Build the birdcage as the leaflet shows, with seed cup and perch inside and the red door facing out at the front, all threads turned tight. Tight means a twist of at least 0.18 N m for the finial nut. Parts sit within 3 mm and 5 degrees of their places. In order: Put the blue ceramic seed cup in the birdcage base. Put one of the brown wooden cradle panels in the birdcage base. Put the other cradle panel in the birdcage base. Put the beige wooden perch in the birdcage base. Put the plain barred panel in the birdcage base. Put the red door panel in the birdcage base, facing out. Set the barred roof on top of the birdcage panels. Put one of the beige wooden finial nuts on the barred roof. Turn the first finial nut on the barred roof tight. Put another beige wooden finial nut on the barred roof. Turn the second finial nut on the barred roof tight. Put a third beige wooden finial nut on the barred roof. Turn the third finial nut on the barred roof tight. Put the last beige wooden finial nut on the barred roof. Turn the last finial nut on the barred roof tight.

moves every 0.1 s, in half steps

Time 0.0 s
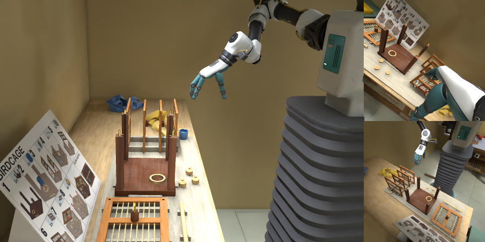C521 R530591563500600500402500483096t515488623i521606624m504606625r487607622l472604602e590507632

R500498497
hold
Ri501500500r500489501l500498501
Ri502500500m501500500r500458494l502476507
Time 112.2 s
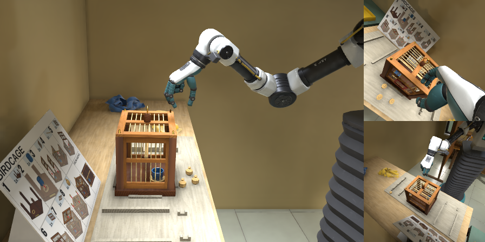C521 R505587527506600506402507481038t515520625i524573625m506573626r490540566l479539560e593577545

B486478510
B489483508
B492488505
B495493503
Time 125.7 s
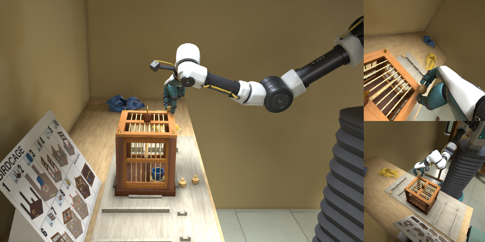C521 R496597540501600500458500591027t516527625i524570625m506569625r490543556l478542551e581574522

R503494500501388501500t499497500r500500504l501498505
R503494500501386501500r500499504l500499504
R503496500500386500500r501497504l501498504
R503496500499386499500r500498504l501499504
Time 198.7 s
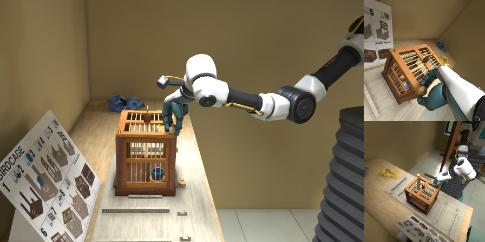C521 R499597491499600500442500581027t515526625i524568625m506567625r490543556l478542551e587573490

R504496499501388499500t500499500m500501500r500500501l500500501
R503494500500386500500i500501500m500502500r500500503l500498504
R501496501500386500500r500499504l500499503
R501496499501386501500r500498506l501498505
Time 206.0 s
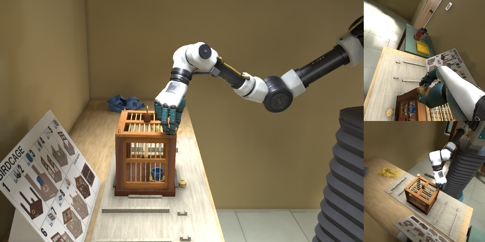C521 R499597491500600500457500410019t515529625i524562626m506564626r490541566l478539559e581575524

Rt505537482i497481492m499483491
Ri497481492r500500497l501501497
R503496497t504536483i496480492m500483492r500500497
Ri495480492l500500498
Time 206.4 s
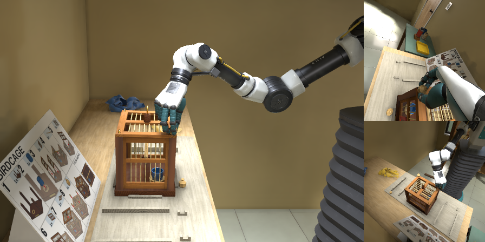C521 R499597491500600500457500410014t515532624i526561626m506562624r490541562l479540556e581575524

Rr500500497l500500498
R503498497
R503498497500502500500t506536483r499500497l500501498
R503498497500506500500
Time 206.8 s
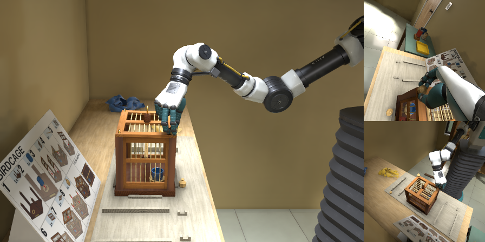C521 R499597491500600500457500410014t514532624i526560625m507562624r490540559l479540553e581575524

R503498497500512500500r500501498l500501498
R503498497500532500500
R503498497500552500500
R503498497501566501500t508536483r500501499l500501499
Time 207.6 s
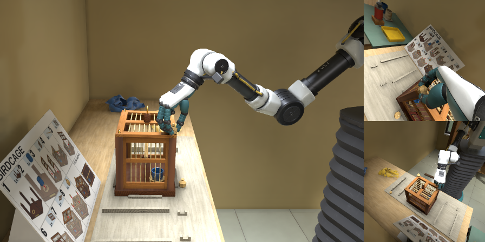C521 R499597491500600500411500454014t513532624i526559625m507562624r490542556l478542551e590584517

R500498497501558501500
R500498497501558501500
R500498497500556500500t509536482i494481491
R500498497500556500500
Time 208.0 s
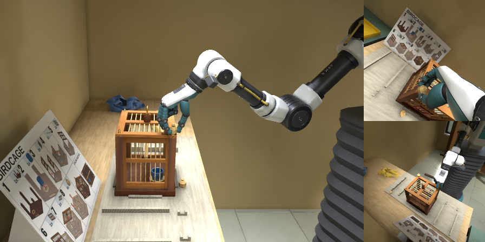C521 R500597491500600500400500492014t513532624i526560625m507562624r490543556l478542551e593585508

R500498497501554499500
R500498497503538500500
R501498499501518501500t511537482i494481492
hold
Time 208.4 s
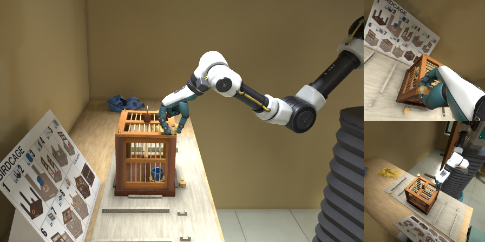C521 R499597490500600501402500518014t512531624i525559625m507562624r490543556l478542551e593584502

hold
R500498500500514500500
R501498499500526500500
R501498499501534499500
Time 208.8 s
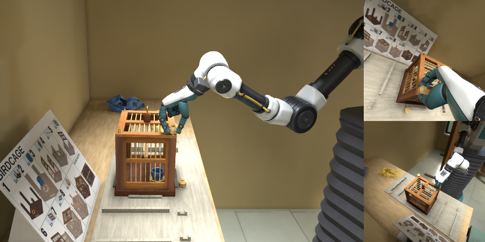C521 R499597490500600500403500526015t514531624i524561626m507562624r490543556l478542551e593584501

R501498499501534499500
R500498500500524500500
hold
hold
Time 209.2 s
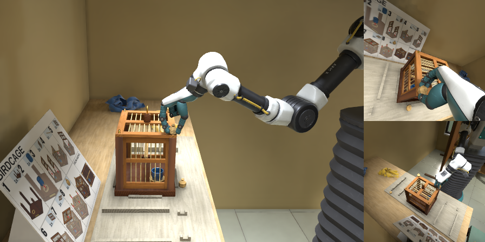C521 R499597490500600500409500541015t514531624i524560625m507562624r490543556l478542551e592582498

R500498500500518500500
R500498500500534500500
R501498499501542499500t512537482m499484493
R500498500503540500500
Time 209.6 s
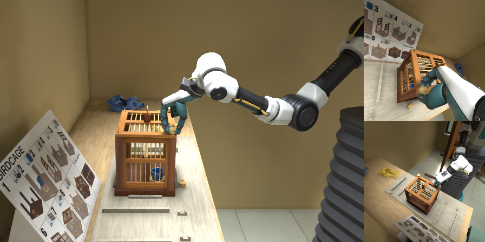C521 R499597490500600500417500556015t513531624i524560625m507562625r490543556l478542551e591580495

R501498501501528501500
hold
R501498501500504500500
hold
hold
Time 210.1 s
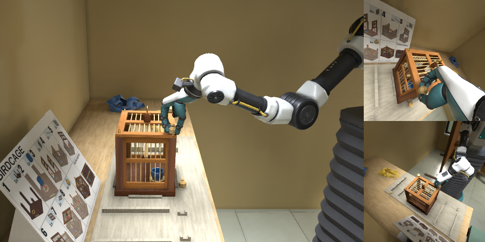C521 R499597490500600500424500565015t513531624i524560625m507563625r490543556l478542551e590578493

Rt507520493i498490496m499491496
R501498501500500500500t499500500i500499500m500499500
Rt500498500i500502500m500502500
Rt501497500i500505500m501504500
R503496500500498500500t502492500i499512500m500511500r500499502l500499501
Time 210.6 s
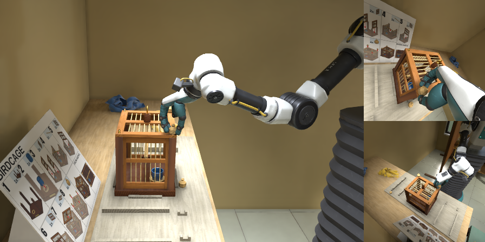C521 R499597490500600500424500565023t513527624i525564625m507566625r490543556l478542551e590578493

R504492499t502490500i499513500m500511500r501497503l501497503
R504472499500500500500t502493500i499508500m500505500r500498506l501497505
R506454500t501498500i500502500r500499504
R508450509504492501500t500501500i500499500r500500503l500500505
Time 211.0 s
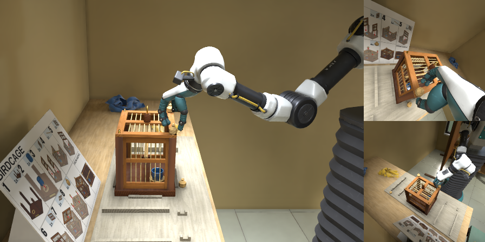C521 R499592490500600500423500564039t515519624i524574626m507573625r490540562l479539556e589577493

R515462516507480501500t500502500r500500502
R524474527511464503500r500500502
R532486536516450504500r500500502l500500502
R542502537518440504500r500500502
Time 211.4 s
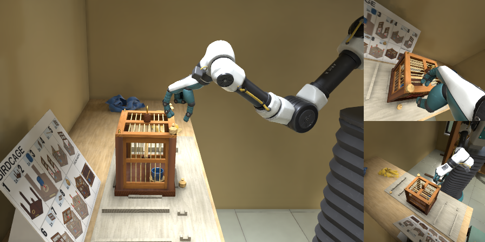C521 R504588497496600509409493540037t515521624i524573626m507573625r490540564l478539559e593582498

R552516533518438504500r500500502
R555532525518436504500l501500500
R552544519518434504500
R545556512518434504500
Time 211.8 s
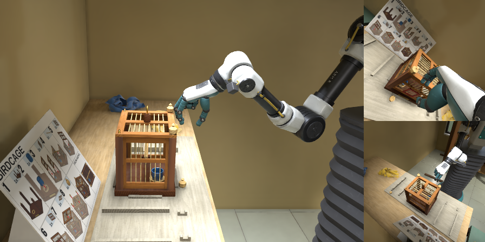C521 R513596502487597518401488495037t515521624i524573626m507573625r490540566l479539560e605594510

R537562506517436506500
R527570505517436506500
R518576504517436506500
R511582503517436506500
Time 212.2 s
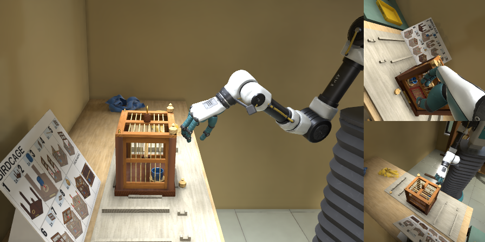C521 R518610504474594521414487450037t515521624i524573626m507573625r490540566l479539560e617601526

R504586501517434506500
R494586500517434506500
R487588498517436506500
R477588497517436506500
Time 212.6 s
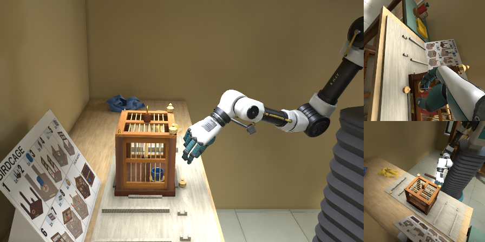C521 R516628503461590518446493416037t515521624i524573626m507573625r490540566l479539560e621600537

R470586495516438504500
R469568497511450503500
R477550497510464502500
R489522497506480500500
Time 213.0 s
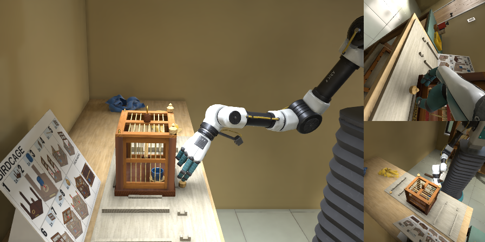C521 R510642503455588512475500403037t515521624i524573626m507573625r490540566l479539560e614597538

R497506497
hold
hold
hold
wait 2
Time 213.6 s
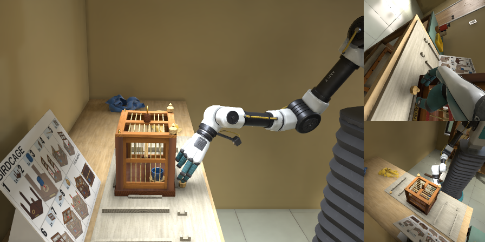C521 R510642503455588511476500403037t515521624i524573626m507573625r490540566l479539560e612597537

R499496499
hold
hold
hold
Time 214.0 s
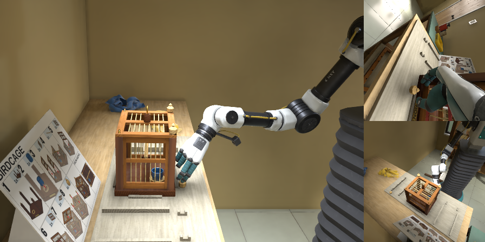C521 R509642503455588511476500403037t515521624i524573626m507573625r490540566l479539560e612597537

R503516500
R503532500
R504538499
R501532499
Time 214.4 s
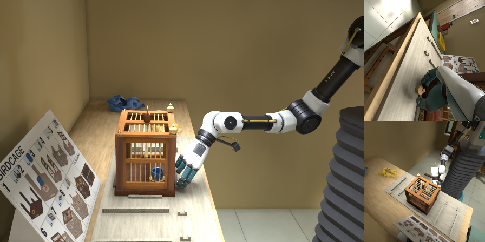C521 R510648503455589511476500403037t515521624i524573626m507573625r490540566l479539560e612597536

R501520499
hold
R503504500501500501500
hold
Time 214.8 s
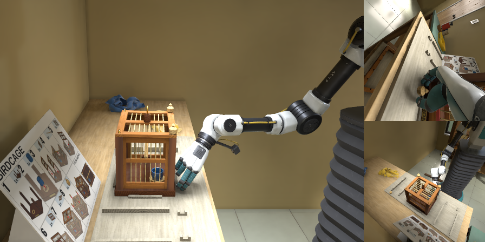C521 R509649503454588511476500403037t515521624i523572625m507573625r490540566l479539560e612597535

Ri501501500
Rt500505500i501496500m500495500
R503502500
Rt500505500i500496500m500495500
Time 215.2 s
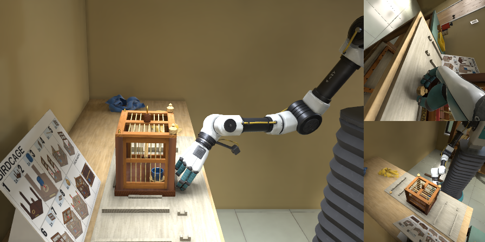C521 R509649502454588511476499403030t515525624i524571625m507569625r490540566l479539560e612597535

Rt500504500i500495500m500495500
Rt500504500i500495500m500495500
Rt500504500i500495500
Rt500502500i500498500m500499500
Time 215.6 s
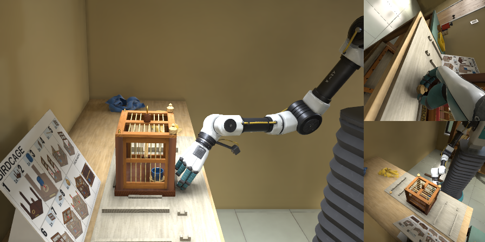C521 R509649502454588511476499403021t515529624i523568626m507564625r490540566l479539560e612597535

Rt500508498i500494499m499496499r500500499l500500499
Rt501514496i499491498m499493498r500500497l500500497
Rt501516495i499490497m499492497
R504496501t501513496r500500497l501500497
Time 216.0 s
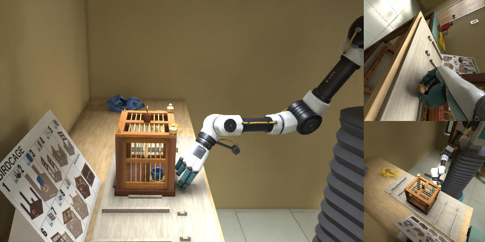C521 R509649502454588511476500403016t515533624i523566625m506561625r490540563l479539557e612597535

R504484501t501511497i500492498m500495498r500500497l501501498
R503472500t501510497l501501498
R501466499t501505499i499496499m501499500r500500497l500500498
R501474499t501504499l500500498
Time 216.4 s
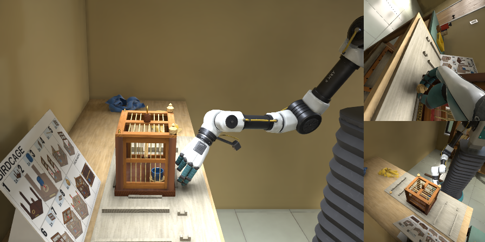C521 R510645503454588511476500403017t515532624i524566625m506561625r490540560l479540554e613597536

R501484499t501503499i499497499m500499500r500501498
Rt500502500m500499500l500501499
R501496499r500502500l500501500
Rt500503499i500498500r499501501l500500501
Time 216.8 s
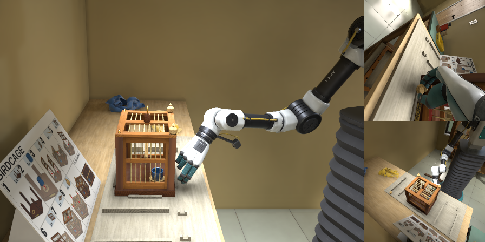C521 R510644503454588512476500403018t515530625i524566625m506561625r490541559l479541553e613597537

R504494499500498500500m500500499
R511476497500496500500t500502499r500500502l500499502
R520454497500492500500
R528426495500488500500t501504499m500499500
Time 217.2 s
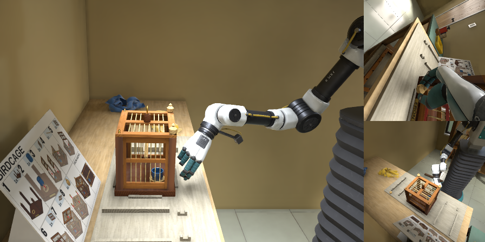C521 R512638502454588510480500402018t515530624i524566626m506562624r490541561l478540555e614597539

R533408490500484500500t501506499i499496499l501500500
R526398486500482500500t501508499m500498500r500500498l501501498
R516396485499482499500t501508498i499495499m500497499
R504394482499484499500t501507498r500501497l500501498
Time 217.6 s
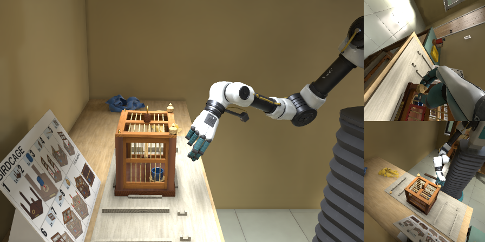C521 R516619500453588504492500400017t515532624i524566626m507561625r490541559l479541553e612594546

R497394477500486497500t501505499m500498499l500501498
R493394476501486499500t501503499i500496499l500500499
R489394477500486500500t501502499i500497499m500499500r500500501l500499501
R488398479500486500500r500499503l500499503
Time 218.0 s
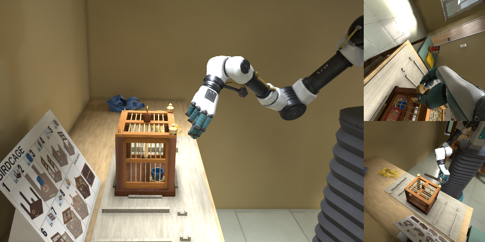C521 R514598495453588499501500400018t515531624i524566625m507561625r490542558l478540553e602588546

R488402479499486499500t500502500m500500501r500499504
R489420483499488499500t500505500m500499500
R493442487500492500500t500505499r500500501
R499470493t501505499
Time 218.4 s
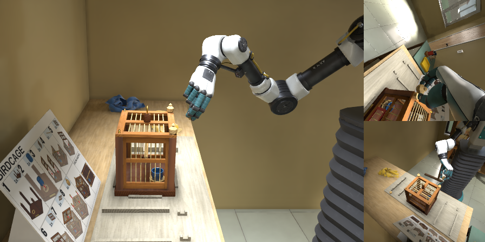C521 R512584492453588496509500400018t515531624i524566625m507561625r490541561l478540555e592582542

R501486496t501503499
hold
Rt501502500l501499501
Rr500500501
